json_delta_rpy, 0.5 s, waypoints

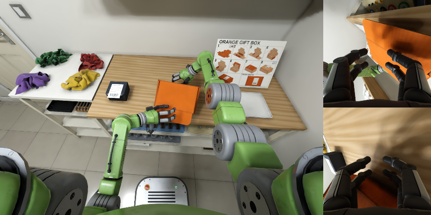R 709 -90 938, 7 57 -82, -11 -81 -57, 27, tips 19 -22 147, 18 21 146, -18 21 147, -18 -21 147. L 464 -46 998, 45 -85 -29, 66 53 -54, 44, tips 18 30 146, 18 -30 146, -18 -30 147, -18 29 147. Base. Head 0 56. Camera 105 0 1567, 56 0 -83, 0 -100 0

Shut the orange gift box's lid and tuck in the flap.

{"right": {"position": {"x": 14.2, "y": -10.6, "z": -0.4}, "rotation": {"roll": 0.1, "pitch": -0.3, "yaw": -4.3}, "index": {"index_x": 0.0, "index_y": 0.1, "index_z": 0.0}, "middle": {"middle_x": 0.0, "middle_y": 0.1, "middle_z": -0.1}, "ring": {"ring_x": 0.0, "ring_y": 0.5, "ring_z": -0.1}}, "left": {"position": {"x": 4.3, "y": -0.3, "z": -2.7}, "rotation": {"roll": 1.6, "pitch": 8.1, "yaw": -1.6}, "thumb": {"thumb_x": 0.4, "thumb_y": 0.0, "thumb_z": 0.4}, "index": {"index_x": 0.0, "index_y": 0.4, "index_z": -0.1}, "middle": {"middle_x": 0.0, "middle_y": -0.1, "middle_z": -0.1}, "ring": {"ring_x": 0.0, "ring_y": 0.1, "ring_z": 0.0}}, "base": {"forward": 0.1, "left": 0.0, "turn_left": 0.0}, "head": {"pan": -0.1, "tilt": 0.0}}
